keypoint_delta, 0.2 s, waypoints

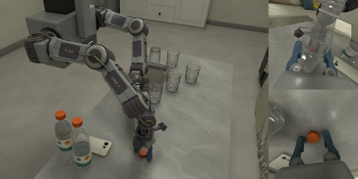R 54 683 550, 0 100 0, 73 0 -69, 52. L 53 572 656, 20 21 -96, -98 1 -20, 60. Base. Camera 701, 2 58 82, 100 -3 0

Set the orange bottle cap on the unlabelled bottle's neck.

R500503500500500500500500500 L500500500505500501494500499 B500500500
